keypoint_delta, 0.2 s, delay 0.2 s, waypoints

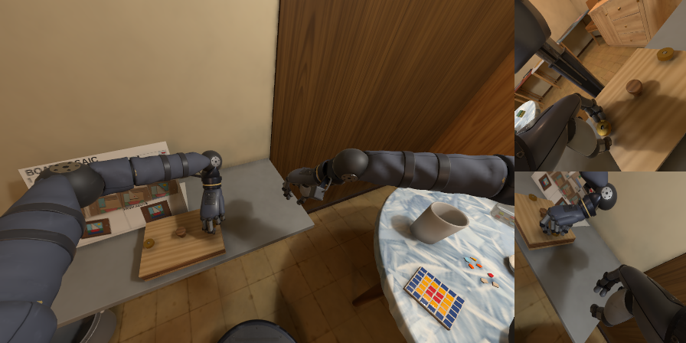R 121 442 351, 0 100 0, -72 0 70, 21, tips 15 29 124, 24 64 125, 6 64 125, -10 40 66, -22 39 60. L -160 548 323, 1 100 0, -3 0 100, 35, tips 15 -21 124, 24 -72 126, 7 -71 126, -10 -42 59, -22 -40 54. Base. Camera 617, 0 68 73, 100 0 0

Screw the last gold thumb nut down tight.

R501500500501500497495500503t500500500i500500500m500501500r500500499l500500500 L501500501490500495506500506t500499500i500500500m500500500r500501505l501501505 B500500500
